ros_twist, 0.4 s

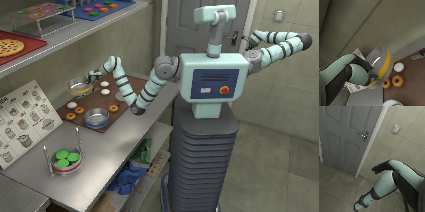R 458 -384 1168, 22 27 -94, 77 -63 0, 81, tips 13 -10 103, 18 89 104, 3 90 105. L 209 646 1082, 3 27 -96, -7 -96 -27, 0, tips 13 -37 104, 18 -46 105, 3 -46 105. Base. Camera -1177 403 1884, 81 -10 -57, -9 -99 4

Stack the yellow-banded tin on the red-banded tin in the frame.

right_twist: {linear: {x: 0.000, y: 0.000, z: 0.000}, angular: {x: 0.00, y: 0.00, z: 0.00}}
right_gripper: {position: 0.081}
right_thumb: {thumb_x: 0.000, thumb_y: 0.000, thumb_z: 0.000}
right_index: {index_x: 0.000, index_y: 0.000, index_z: 0.000}
right_middle: {middle_x: 0.000, middle_y: 0.000, middle_z: 0.000}
left_twist: {linear: {x: -0.219, y: 0.080, z: 0.046}, angular: {x: 0.03, y: -0.01, z: 1.10}}
left_gripper: {position: 0.000}
left_thumb: {thumb_x: 0.000, thumb_y: 0.000, thumb_z: 0.000}
left_index: {index_x: 0.000, index_y: 0.000, index_z: 0.000}
left_middle: {middle_x: 0.000, middle_y: 0.000, middle_z: 0.000}
cmd_vel: {linear: {x: 0.000, y: 0.000}, angular: {z: 0.000}}
